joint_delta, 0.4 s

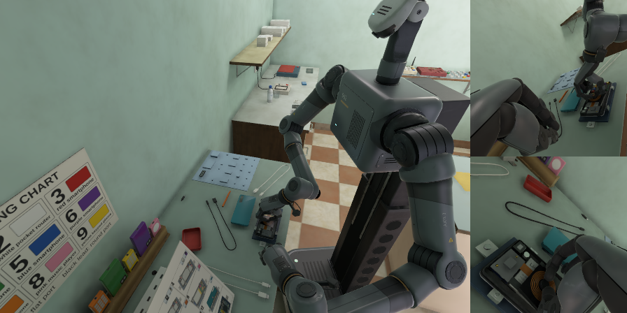R joints 31 24 -91 102 -6 -92 112, 378 26 848, 1 -2 -100, 97 -26 1, 1, tips 18 33 108, 25 57 108, 6 45 63, -14 43 56. L joints -12 35 12 90 -81 84 93, 407 284 981, 8 -43 -90, -34 84 -43, 0, tips 16 -41 123, 24 -52 125, 6 -51 124, -13 -52 121. Torso joints 797. Base. Camera 530 687 1687, -3 -80 -60, -100 6 -3

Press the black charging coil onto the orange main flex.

R513520488520498527463499t500507498i500494497m500500500r500500500 L500500500500500500500501t500498499i500502499m500501500r500500500 B500500500
